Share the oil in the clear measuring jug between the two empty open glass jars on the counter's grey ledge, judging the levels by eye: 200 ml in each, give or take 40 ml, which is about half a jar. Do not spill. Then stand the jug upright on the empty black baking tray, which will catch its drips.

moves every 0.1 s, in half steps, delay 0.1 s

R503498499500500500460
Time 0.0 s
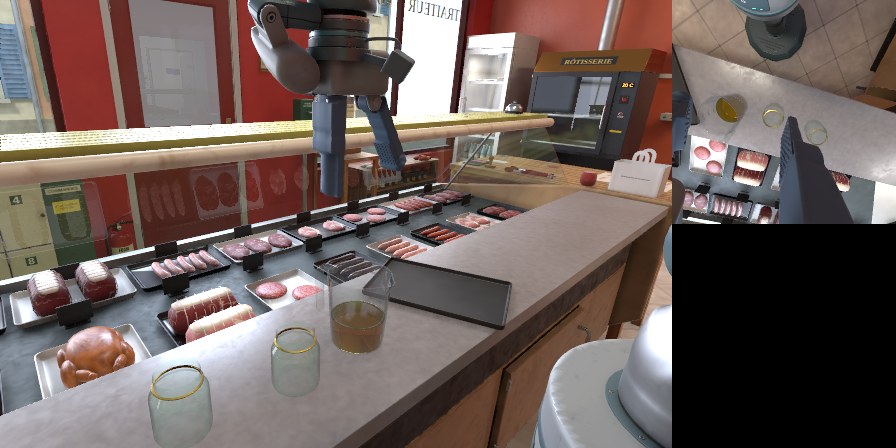C520 R501531363500600499424500435090e585434332

R504500506502500501460
R505504515506500502460
R505512535512500503460
R505522556517498505469
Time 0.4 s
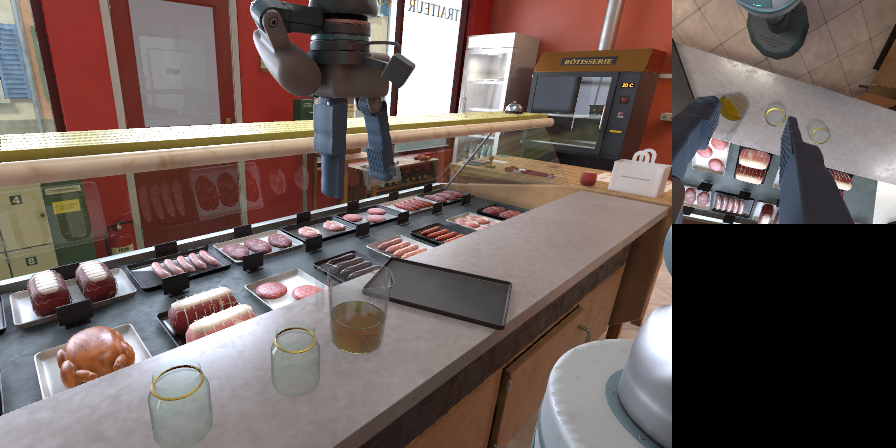C520 R502533368499600505424503435049e585434332

R506530576525496508500
R507534589529492508500
R507536594531490508500
R505538593533486509500
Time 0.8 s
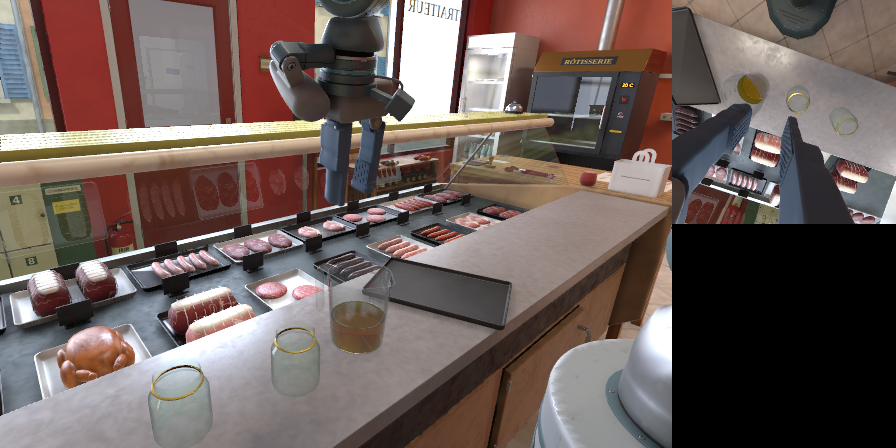C520 R502540384494598521427510432038e583434334

R505536593532482511500
R504534590530480510500
R505534587528478511500
R504534584526474511500
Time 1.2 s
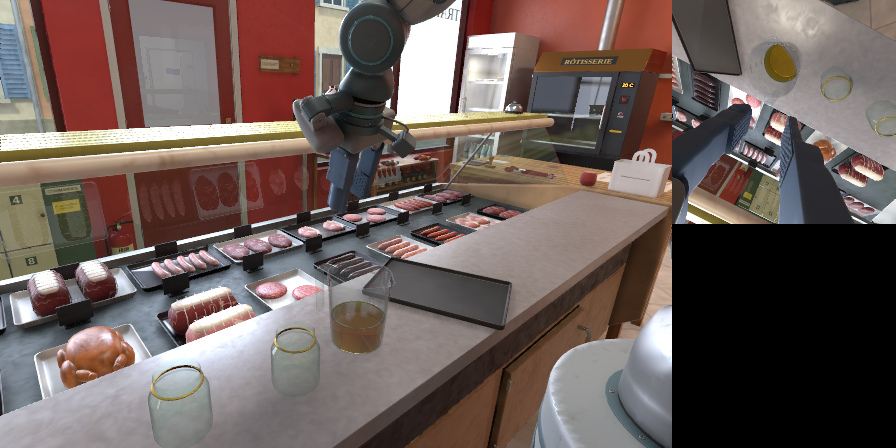C520 R503549406481589540438521425038e580435337

R505532578523472512500
R503532572520470515500
R501530565515468517500
R503528562510466517500
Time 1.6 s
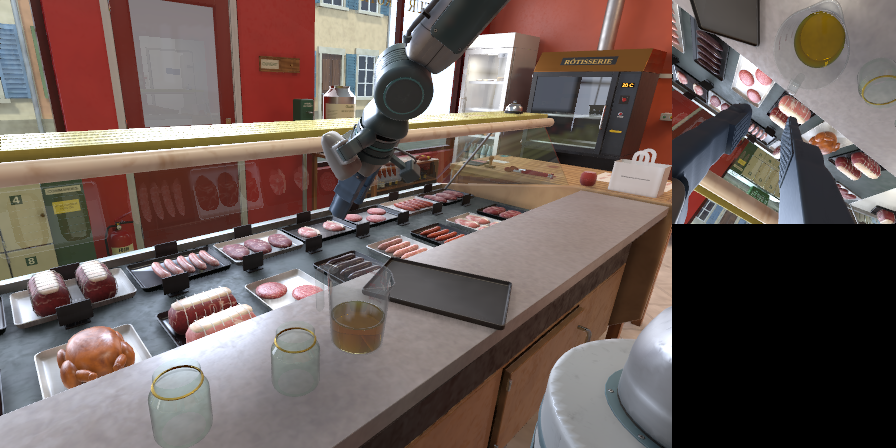C520 R503555419465582545451525417038e577436344

R503526555508466518500
R503524551503466519500
R501522544499466519500
R502522538497466518500
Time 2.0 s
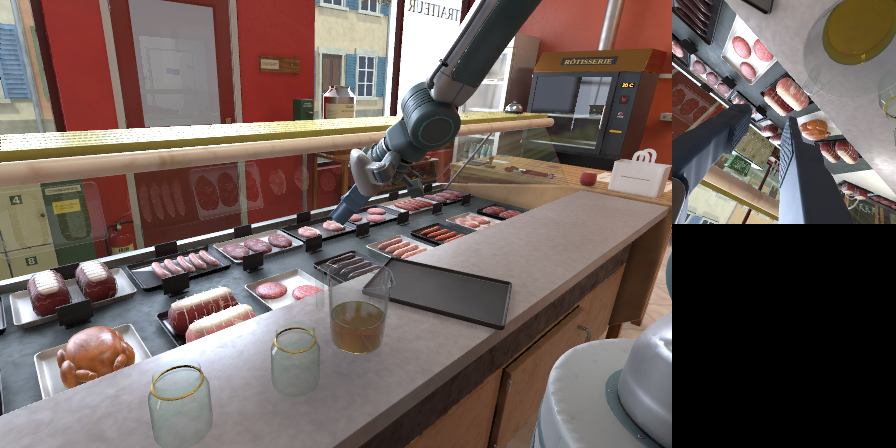C520 R503561430445575535470521407038e575440357

R502522531495466517500
R502522527493468517500
R503522523491468516500
R503522519491466516500
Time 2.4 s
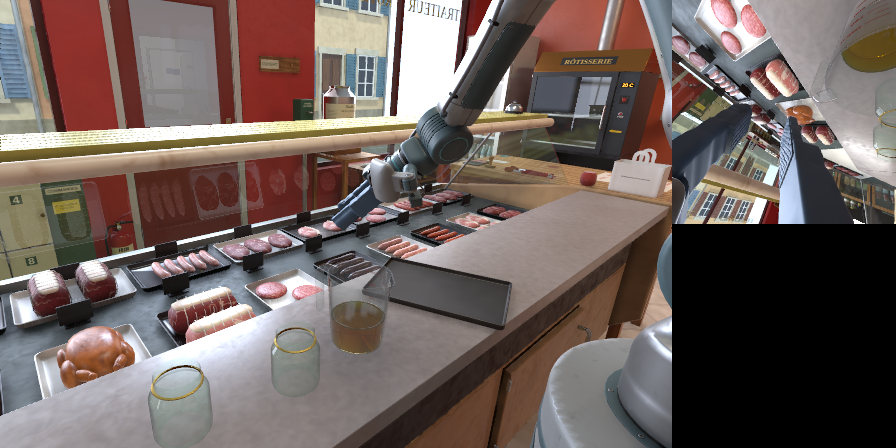C520 R503567437428568514493513401038e575446373

R503522514489466515500
R503522510489466515500
R503522508490466513500
R505522504491464511500
